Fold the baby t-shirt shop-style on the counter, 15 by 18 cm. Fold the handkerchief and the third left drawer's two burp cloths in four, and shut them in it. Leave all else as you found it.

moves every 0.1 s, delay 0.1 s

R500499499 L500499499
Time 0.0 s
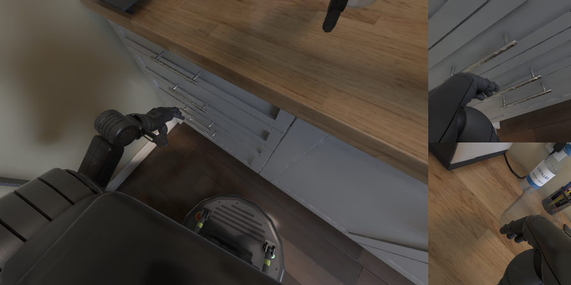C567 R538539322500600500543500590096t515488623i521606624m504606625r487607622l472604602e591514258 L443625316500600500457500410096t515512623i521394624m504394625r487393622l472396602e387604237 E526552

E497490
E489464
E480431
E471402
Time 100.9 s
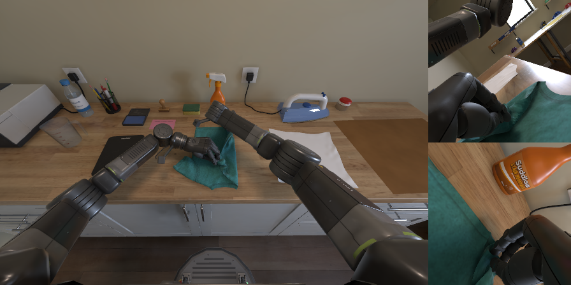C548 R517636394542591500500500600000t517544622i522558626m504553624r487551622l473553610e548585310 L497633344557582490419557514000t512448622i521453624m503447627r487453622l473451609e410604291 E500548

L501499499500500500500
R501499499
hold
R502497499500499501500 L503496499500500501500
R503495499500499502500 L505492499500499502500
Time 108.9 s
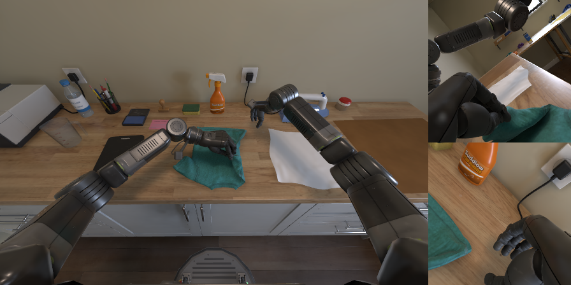C548 R546623393500600500479500598035t515522624i521571625m504571625r487572621l473574609e587587300 L511623343558581493419558509000t513448622i521453624m503447627r487453622l473451609e413602294 E500548

L488512499499503492500
L490513499499503492500
L491512499499503493500
L493510499499503495500
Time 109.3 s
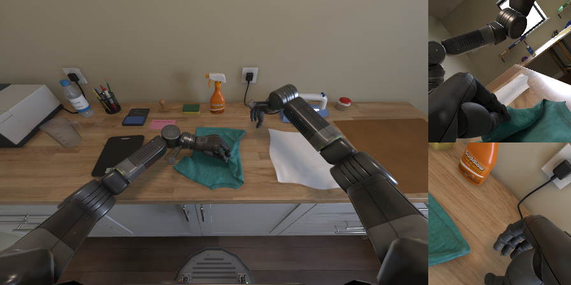C548 R546623393500600500479500598035t515522624i521571625m504571625r487572621l473574609e587587300 L507628343566574489427567511000t513448622i521453624m503447627r487453622l473451609e415607290 E500548

L494507499500502496500
hold
hold
hold
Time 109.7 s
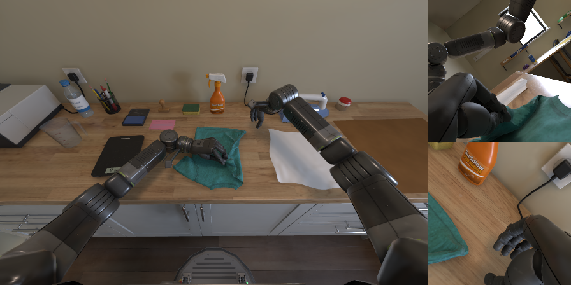C548 R546623393500600500479500598035t515522624i521571625m504571625r487572621l473574609e587587300 L505630343570571488430571513000t513448622i521453624m503447627r487453622l473451609e416608290 E500548

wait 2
R496499498500497499500t500503500i500497500m500497500r500497500l500497500
R492499497500494499500t500504500i500498500m500499500r500496500l500496500
R487500495500489500500t501511498i500495499m500497499
R484501494500486500500t500502500i500499500m500499500
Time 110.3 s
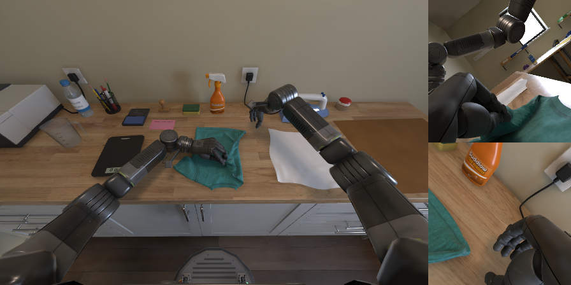C548 R544623393501600500474500597030t515525624i521569625m504570625r487569621l473571609e587587301 L505630343570571488430571513000t513448622i521453624m503447627r487453622l473451609e416608290 E500548

R482504492500483500500t500507498i500495499m500497499
R481505492500481500500t499497501i500500501m500499501
R483507491500480500500t500504499i500498500m500499500
R484508491500480500500t500496501i500502500
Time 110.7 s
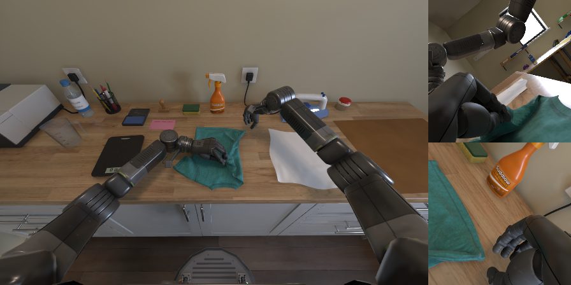C548 R537625390501600500451500587023t515529624i521566625m504567625r487568621l473570609e585588301 L505630343570571488430571513000t513448622i521453624m503447627r487453622l473451609e416608290 E500548

R487510492500482500500i500501500e496500502
R489511493500484500500
R492509494500488500500
R494507495500491501500
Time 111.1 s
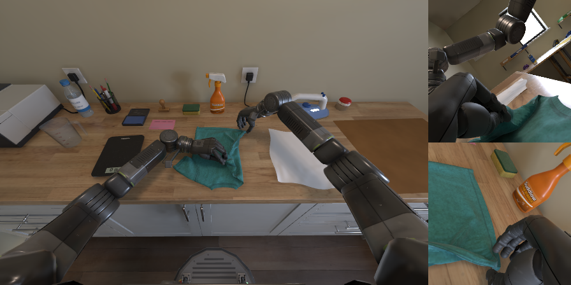C548 R532629387501600500432501573026t515527624i521567625m504567625r487568621l473570609e583588302 L505630343570571488430571512000t513448622i521453624m503447627r487453622l473451609e416608290 E500548

R497503497500495501500
R499501498
hold
hold
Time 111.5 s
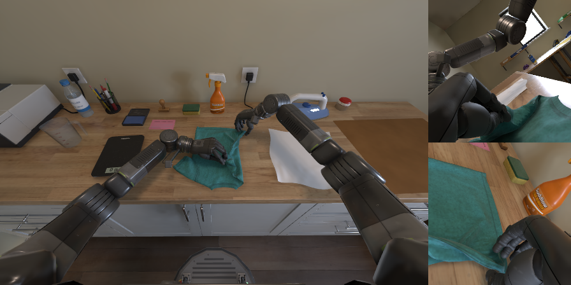C548 R531631387500600500427500568026t515527624i521567625m504567625r487568621l473570609e583589302 L505630343570571488430571513000t513448622i521453624m503447627r487453622l473451609e416608290 E500548

hold
hold
hold
R501498499
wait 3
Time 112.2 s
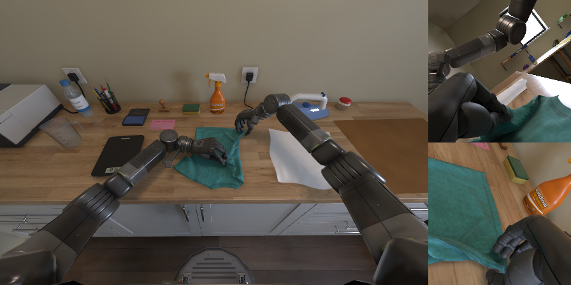C548 R531631387500600500427500569026t515527624i521567625m504567625r487568621l473570609e583588302 L505630343570571488430571513000t513448622i521453624m503447627r487453622l473451609e416608290 E500548

R499499498501500500500t500497500i500503500m500503500r500503500l500503500
R497499497502499501500t500491500i500508500m500509500r500509500l500508500
R496499495503499503500i500508500l500508500
R495499494504499504500
R495501494504500505500
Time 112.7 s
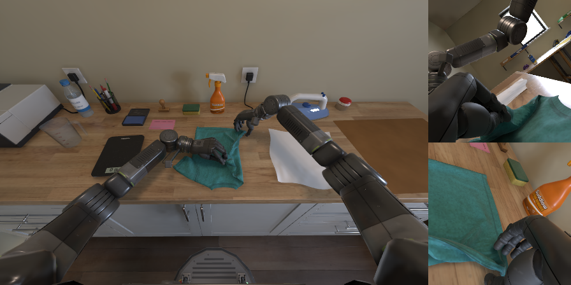C548 R530631386498600503427496568041t515519624i521575625m504575625r487576621l473578609e585590300 L505630343570571488430571513000t513448622i521453624m503447627r487453622l473451609e416608290 E500548

R495502495505499505500i500501500
R496503496505499506500
R496504497505499506500
R497507498
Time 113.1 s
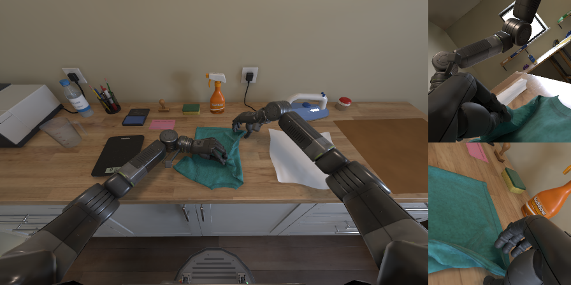C548 R528632385491599509426488567044t515518624i521576625m504576625r487577621l473579609e586593297 L505630343570571488430571513000t513448622i521453624m503447627r487453622l473451609e416608290 E500548

R497509500502500502500
R498510500
R498508500
R499504500
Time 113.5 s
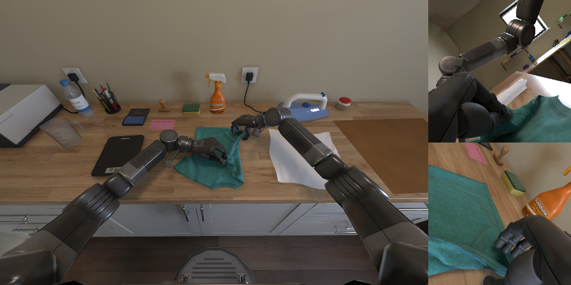C548 R527636385487599512427483566044t515518624i521576625m504576625r487577621l473579609e586597295 L505630343570571488430571512000t513448622i521453624m503447627r487453622l473451609e416608290 E500548

hold
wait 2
R499499499
R498499500
R496498502
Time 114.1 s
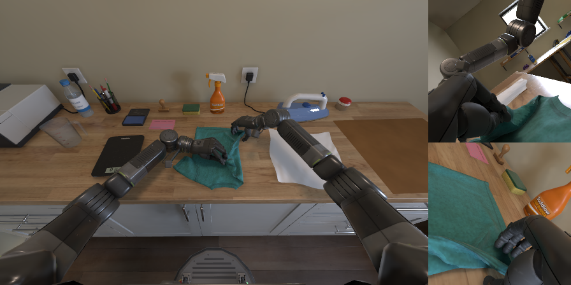C548 R527637385488599512427483566044t515518624i521576625m504576625r487577621l473579609e585597295 L505630343570571488430571513000t513448622i521453624m503447627r487453622l473451609e416608290 E500548

R495498503
R495497503
R495497503
R496495502
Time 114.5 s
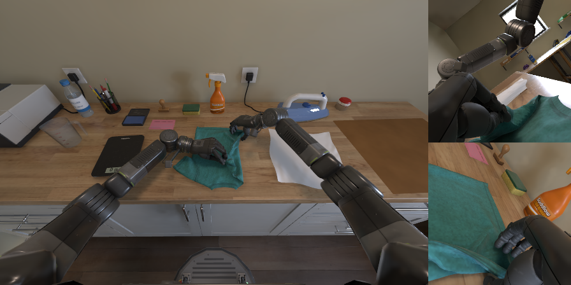C548 R525637387488599512427483566044t515518624i521576625m504576625r487577621l473579609e583596297 L505630343570571488430571512000t513448622i521453624m503447627r487453622l473451609e416608290 E500548

R497493501
R497492501
R497492501
R497493501
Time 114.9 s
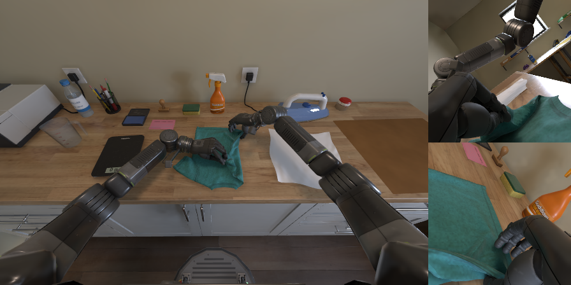C548 R524635388488599512427483566044t515518624i521576625m504576625r487577621l473579609e582595298 L505630343570571488430571513000t513448622i521453624m503447627r487453622l473451609e416608290 E500548

R497493502
R496494502
R496495502
R496497502
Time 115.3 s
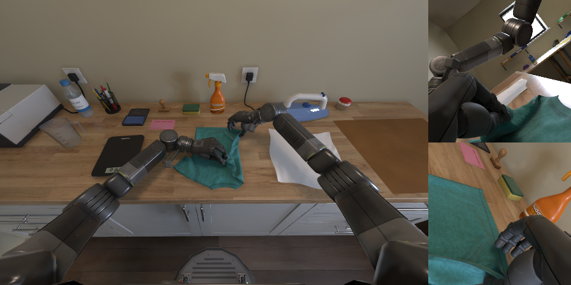C548 R523633389488599512427483566044t515518624i521576625m504576625r487577621l473579609e581594299 L505630343570571488430571513000t513448622i521453624m503447627r487453622l473451609e416608290 E500548

hold
R498498500
hold
hold
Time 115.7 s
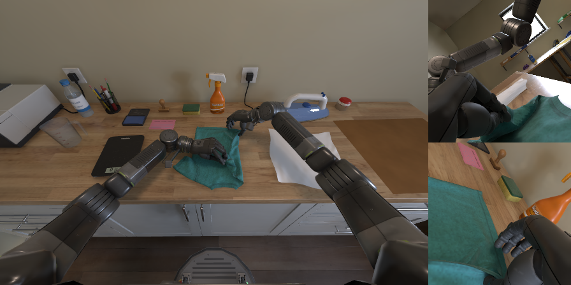C548 R522632389488599512427483566044t515518624i521576625m504576625r487577621l473579609e580594300 L505630343570571488430571513000t513448622i521453624m503447627r487453622l473451609e416608290 E500548

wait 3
R500499501500500501500
R500498503
R498497506501501502500
R497497508502501502500
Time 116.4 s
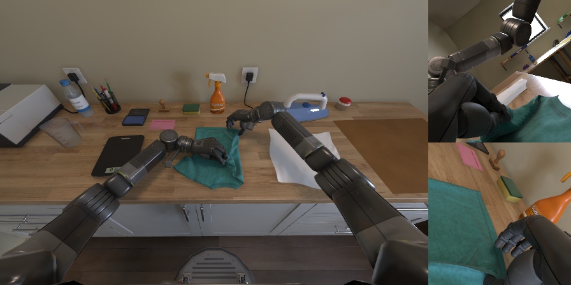C548 R522632391487598512427482566044t515518624i521576625m504576625r487577621l473579609e579593300 L505630343570571488430571513000t513448622i521453624m503447627r487453622l473451609e416608290 E500548

R496498509502501502500
R495499510501502501500
R493500510
R492500509501502500500
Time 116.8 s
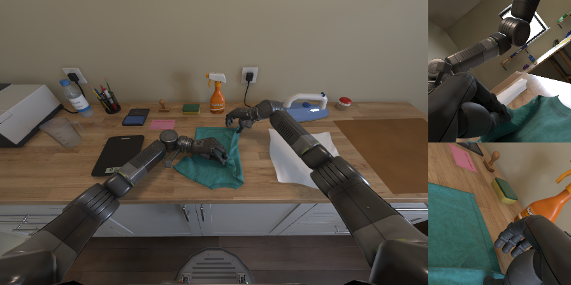C548 R520632394485598514429479567044t515518624i521576625m504576625r487577621l473579609e577593302 L505630343570571488430571513000t513448622i521453624m503447627r487453622l473451609e416608290 E500548

R492500509501503500500
R491501509500503500500
R491502508500503500500
R490502507500503500500
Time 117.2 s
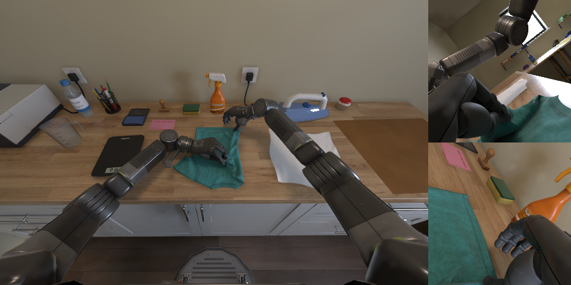C548 R517633399485598514431479570044t515518624i521576625m504576625r487577621l473579609e570591305 L505630343570571488430571513000t513448622i521453624m503447627r487453622l473451609e416608290 E500548

R490502507500504500500
R489502506501504500500
R490502505501503500500
R491501504500503500500
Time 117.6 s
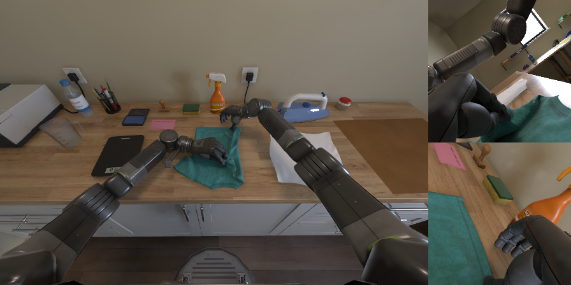C548 R513634402486598515435479573044t515518624i521576625m504576625r487577621l473579609e565590306 L505630343570571488430571513000t513448622i521453624m503447627r487453622l473451609e416608290 E500548

R493500503
R494499501500502500500
hold
hold
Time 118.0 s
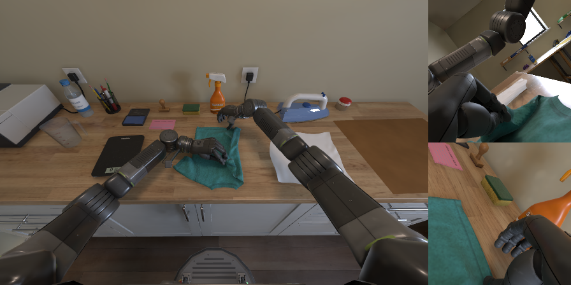C548 R510635404486598515437479575044t515518624i521576625m504576625r487577621l473579609e562589307 L505630343570571488430571513000t513448622i521453624m503447627r487453622l473451609e416608290 E500548

hold
hold
R502495498501498500500
R503490496501497500500
R506486495502495501500
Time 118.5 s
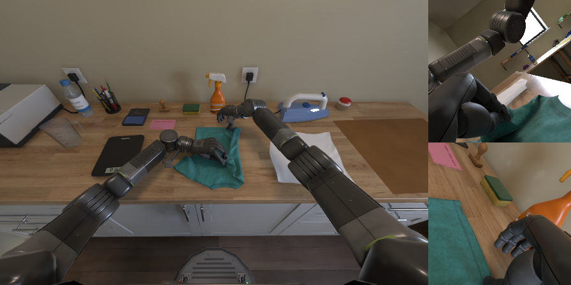C548 R510634403486598516436479574044t515518624i521576625m504576625r487577621l473579609e564589307 L505630343570571488430571512000t513448622i521453624m503447627r487453622l473451609e416608290 E500548

R509486494502494502500
R513491493502495501500
R516496492
R518499492500499500500
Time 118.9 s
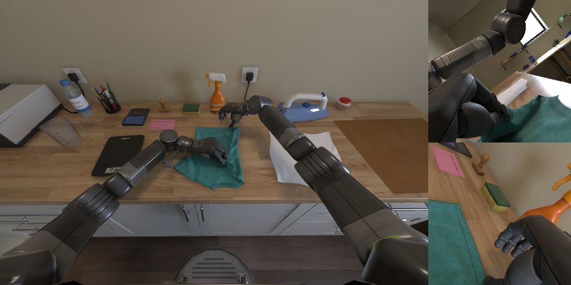C548 R514630402484597518432476569044t515518624i521576625m504576625r487577621l473579609e569590305 L505630343570571488430571513000t513448622i521453624m503447627r487453622l473451609e416608290 E500548

R519500493
R517501494
R512501495
R507501496
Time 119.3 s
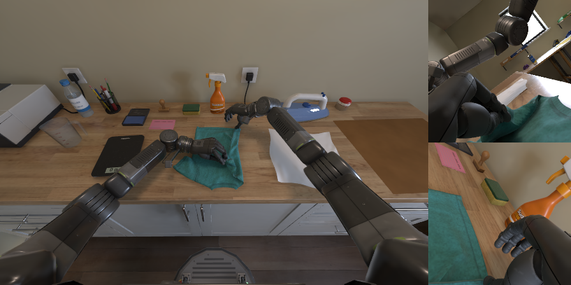C548 R521630399483597517431476569044t515518624i521576625m504576625r487577621l473579609e574592303 L505630343570571488430571513000t513448622i521453624m503447627r487453622l473451609e416608290 E500548

R502499498
hold
hold
hold
R500500499
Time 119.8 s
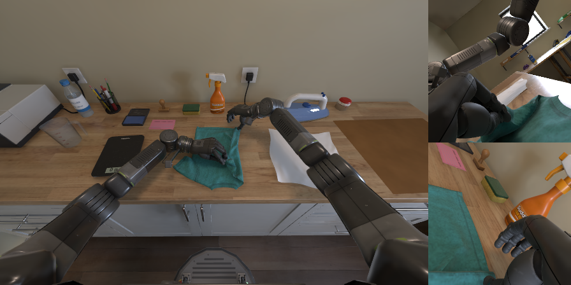C548 R522631399483597517432476569044t515518624i521576625m504576625r487577621l473579609e575592303 L505630343570571488430571513000t513448622i521453624m503447627r487453622l473451609e416608290 E500548

R500501499
R500504499
R500505499501500501500
R499506499
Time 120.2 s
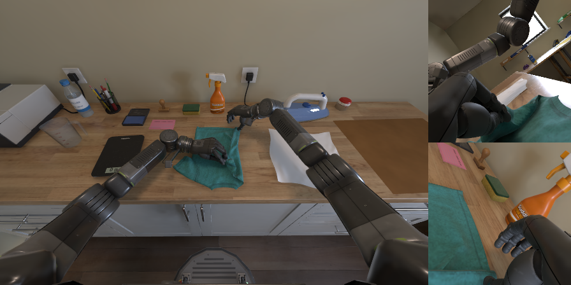C548 R522632399483597517431476569044t515518624i521576625m504576625r487577621l473579609e575592303 L505630343570571488430571513000t513448622i521453624m503447627r487453622l473451609e416608290 E500548

R498507499
R496507499
R495505500
R493502500
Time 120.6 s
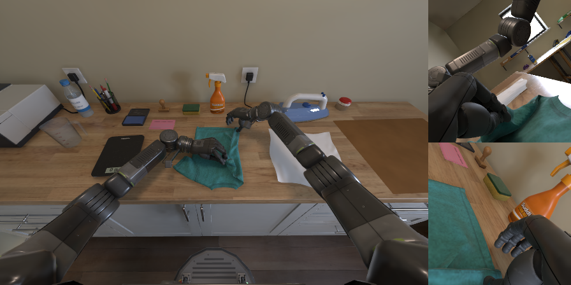C548 R521635399482597518432475569044t515518624i521576625m504576625r487577621l473579609e573594303 L505630343570571488430571513000t513448622i521453624m503447627r487453622l473451609e416608290 E500548

R492500500
R492500500
R492499501
R491499501
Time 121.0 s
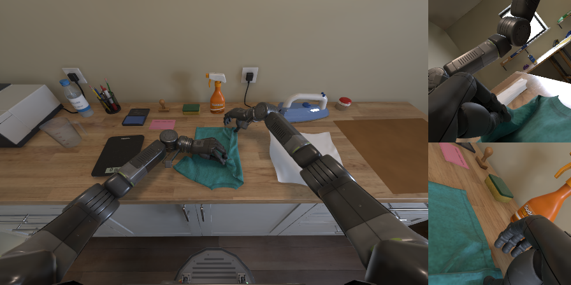C548 R518636400483597518432475569044t515518624i521576625m504576625r487577621l473579609e570593303 L505630343570571488430571513000t513448622i521453624m503447627r487453622l473451609e416608290 E500548

R491499501e493495506
R492499501
R493498501500500500500
R494499500t500499500
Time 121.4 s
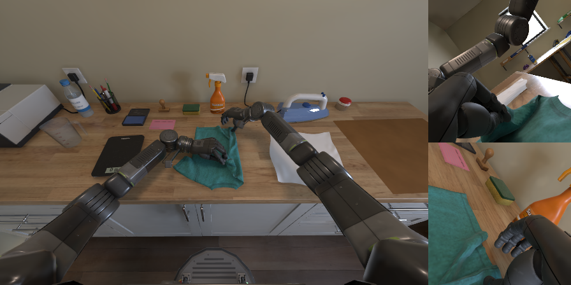C548 R515636401483597518432475569044t515518624i521576625m504576625r487577621l473579609e568592305 L505630343570571488430571513000t513448622i521453624m503447627r487453622l473451609e416608290 E500548

R496499499
R498499499
hold
hold
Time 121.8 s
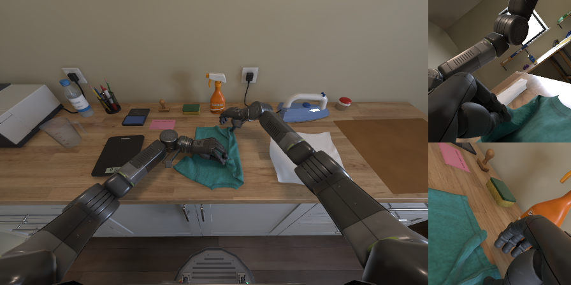C548 R514636401483597517432475569044t515517624i521576625m504576625r487577621l473579609e567592305 L505630343570571488430571513000t513448622i521453624m503447627r487453622l473451609e416608290 E500548

hold
R499495498
R499491498
R499487499t500501500
R500485499
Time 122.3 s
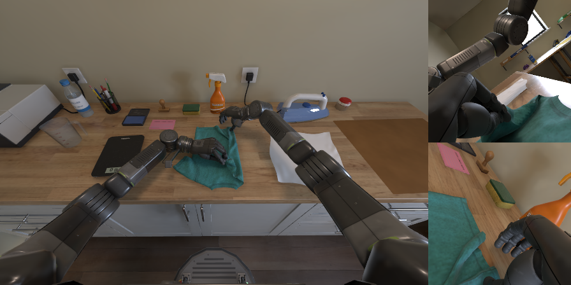C548 R513633401483597517432475569044t515517624i521576625m504576625r487577621l473579609e568591305 L505630343570571488430571513000t513448622i521453624m503447627r487453622l473451609e416608290 E500548

R500485499
R500488498
R500493498
R499496499
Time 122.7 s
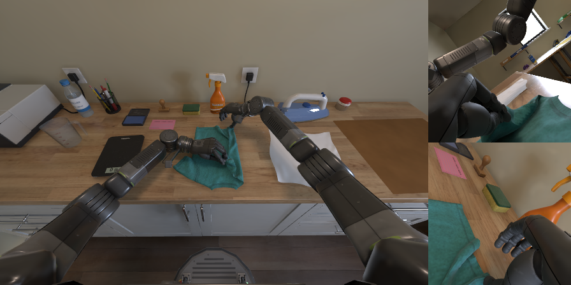C548 R513629401483597518432475569044t515517624i521576625m504576625r487577621l473579609e569590306 L505630343570571488430571513000t513448622i521453624m503447627r487453622l473451609e416608290 E500548

hold
hold
hold
R500500498
R501502498
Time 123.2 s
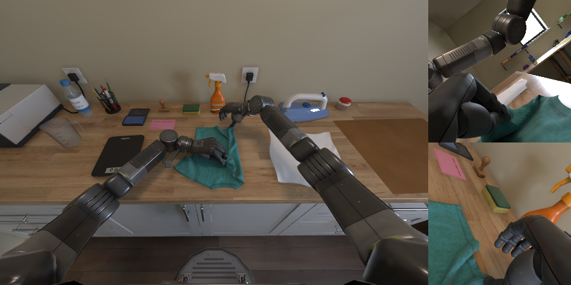C548 R513629401483597517432475569044t515518624i521576625m504576625r487577621l473579609e569590306 L505630343570571488430571513000t513448622i521453624m503447627r487453622l473451609e416608290 E500548

R501504498
R501505498
R500507498499500499500
R500507498
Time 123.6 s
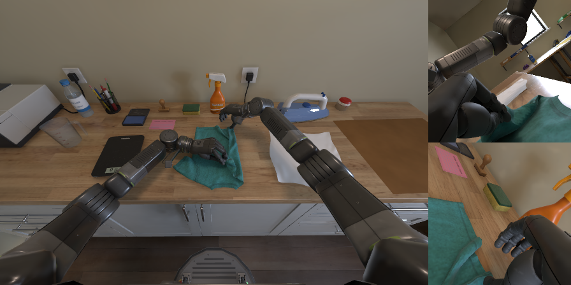C548 R513632401483597517432476569044t515518624i521576625m504576625r487577621l473579609e568591305 L505630343570571488430571513000t513448622i521453624m503447627r487453622l473451609e416608290 E500548

R500507498
R501508498
R502507498
R503505499
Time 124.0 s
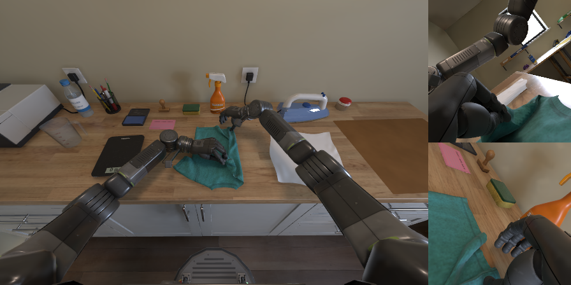C548 R513635400483597516432477569044t515518624i521576625m504576625r487577621l473579609e568592305 L505630343570571488430571513000t513448622i521453624m503447627r487453622l473451609e416608290 E500548

R505503500
R507501500
R509499500
R510499500t500499500
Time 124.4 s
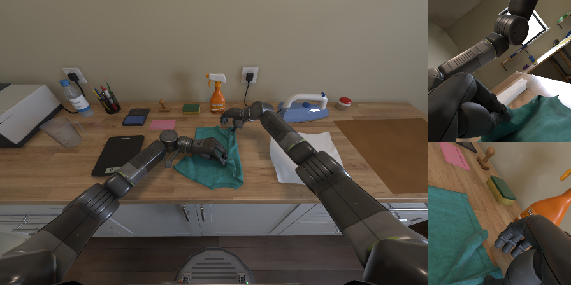C548 R516636401484597516431477569043t515518624i521576625m504576625r487577621l473579609e568592305 L505630343570571488430571513000t513448622i521453624m503447627r487453622l473451609e416608290 E500548

R510499500
R509499500
R508499501
R507499501t500499500
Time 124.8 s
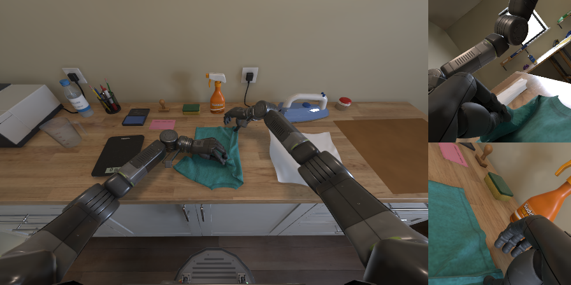C548 R520636401483597516431477569043t515518624i521576625m504576625r487577621l473579609e569591305 L505630343570571488430571513000t513448622i521453624m503447627r487453622l473451609e416608290 E500548

R506499500
R504499499
R502499499t499498501
hold
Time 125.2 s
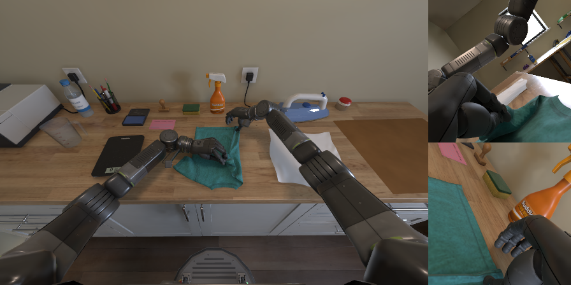C548 R521636402483597516431477569044t515517625i521576625m504576625r487577621l473579609e570591305 L505630343570571488430571513000t513448622i521453624m503447627r487453622l473451609e416608290 E500548

hold
hold
R500496499
R500491499t499499500
R501486499501500501500t499499499
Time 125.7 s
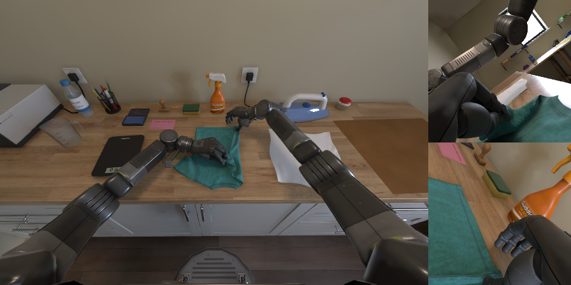C548 R521635402484597516432477569045t515517625i521576625m504576625r487577621l473579609e570591305 L505630343570571488430571512000t513448622i521453624m503447627r487453622l473451609e416608290 E500548

R500483499t500500499
R500484499
R500487499t500501500
R500492499
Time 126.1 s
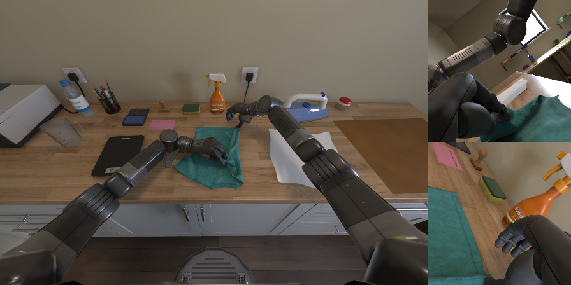C548 R521630402483597517432476569045t515517624i521576625m504576625r487577621l473579609e572590305 L505630343570571488430571513000t513448622i521453624m503447627r487453622l473451609e416608290 E500548

hold
hold
hold
R504497497500501499500 Lt509464475i497521488m502515491r500498500l499498501
R508495494499503499500 Lt505487492i499504497m501503496r500491501l497490502
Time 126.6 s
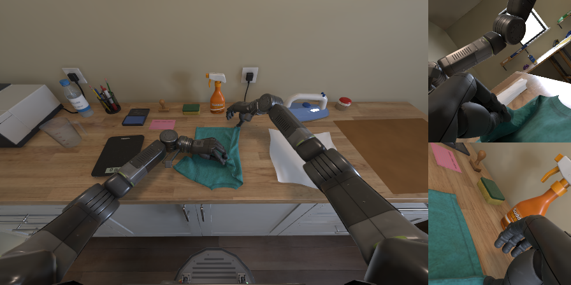C548 R522628402483597517432476569044t515517624i521576625m504576625r487577621l473579609e573589305 L505630343570571488430571512000t513448622i522453624m504447627r487453622l473451609e416608290 E500548

R513493492498504498500 Lt502517502i501484502m500489498r499483501l498483501
R516493491498505498500 Lt502528503i501481502m500486499r500480501l499481500
R517492490498506498500e519497495 Lt502534504i501483501m501484500r501487499l502487499
R517492490497506498500 Lt502522502i499489500m501491500r501493499l502493499
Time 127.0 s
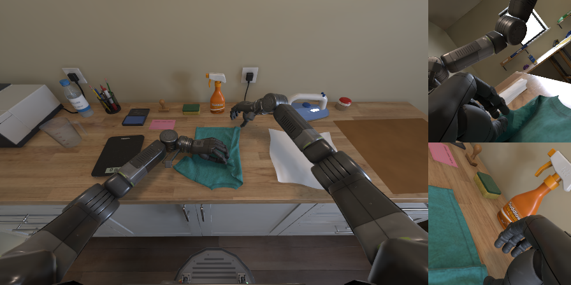C548 R528626399487598516436480574044t515517624i521576625m504576625r487577621l473579609e579590303 L505630343570571488430571513021t515470624i523435626m504433626r487433622l471431610e416608290 E500548

R517491490497506498500 Lt500506500m500498500
R517492491497506497500
R515493492498505498500 Li499499500
R511494493498504499500 L499499499t500499500
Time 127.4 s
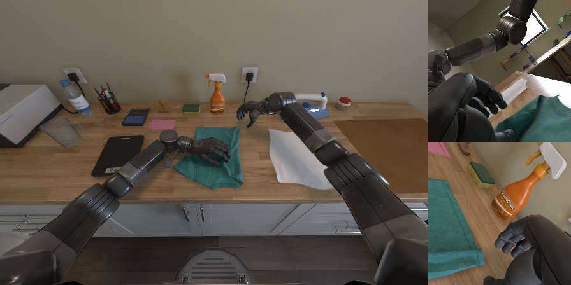C548 R535624395491599513442484580044t515517624i521576625m504576625r487577621l473579609e586589300 L505630343570571488430571513031t515477624i521431626m504430625r488430622l472429609e416608290 E500548

R506496495499502499500 L494498499
L487497499
L481496499500498501500
L478494499500496503500
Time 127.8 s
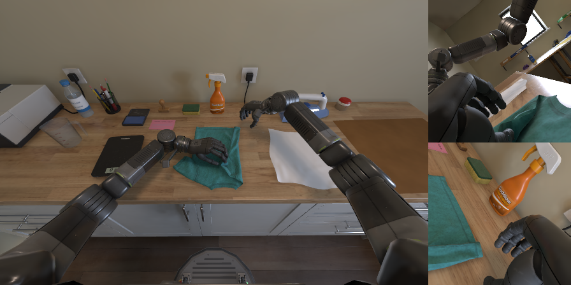C548 R536623394492599512443486581044t515517624i521576625m504576625r487577621l473579609e587588300 L501630343569571488430570512031t515476624i521431626m504430625r488430622l472429609e413608288 E500548

L477492500500494504500
L477489500501493505500e474492492
L478488501501493505500e474490493
L479487501501493505500
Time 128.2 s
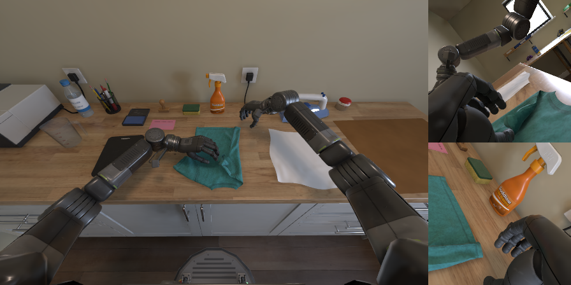C548 R536623394492599512443486581044t515517624i521576625m504576625r487577621l473579609e587588300 L492626344565576495425565506031t515476624i521431626m504430625r488430622l472429609e403605285 E500548

L482488502500494504500
L486490501500495503500
L492494500500497502500
hold
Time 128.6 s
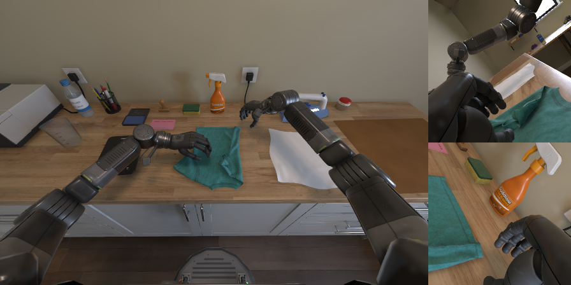C548 R536623394492599512443486581044t515517624i521576625m504576625r487577621l473579609e587588300 L486623345562579499421562500031t515476624i521431626m504430625r488430622l472429609e397602283 E500548

hold
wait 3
L501499499
hold
hold
